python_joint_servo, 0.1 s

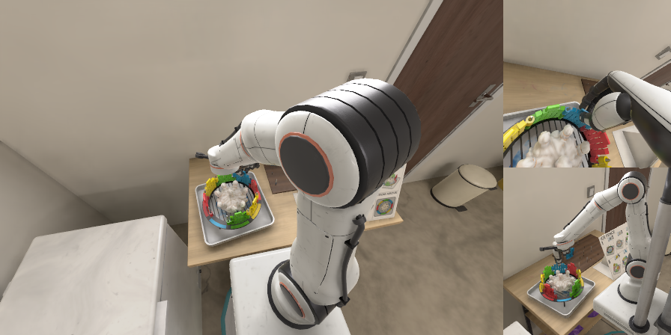R joints -24 7 134 -80 43 105, 538 87 969, 6 -3 -100, 82 -57 7, 2, tips 21 55 176, 33 79 178, 9 78 178, -14 60 80, -31 59 72. Torso joints 573. Base. Camera 16 143 1635, 62 -12 -77, -18 -98 0
arm.servo_j([-0.424, 0.116, 2.331, -1.394, 0.753, 1.828])
arm.gripper.move(0.002)
arm.move_thumb(0.021, 0.055, 0.176)
arm.move_index(0.033, 0.079, 0.178)
arm.move_middle(0.009, 0.078, 0.178)
arm.move_ring(-0.014, 0.060, 0.080)
arm.move_little(-0.031, 0.059, 0.072)
torso.move(0.573)
base.move(0.000, 0.000, 0.000)

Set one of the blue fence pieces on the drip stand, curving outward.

arm.servo_j([-0.420, 0.119, 2.331, -1.386, 0.742, 1.816])
arm.gripper.move(0.000)
arm.move_thumb(0.021, 0.059, 0.175)
arm.move_index(0.033, 0.077, 0.177)
arm.move_middle(0.009, 0.076, 0.177)
arm.move_ring(-0.015, 0.060, 0.079)
arm.move_little(-0.030, 0.059, 0.073)
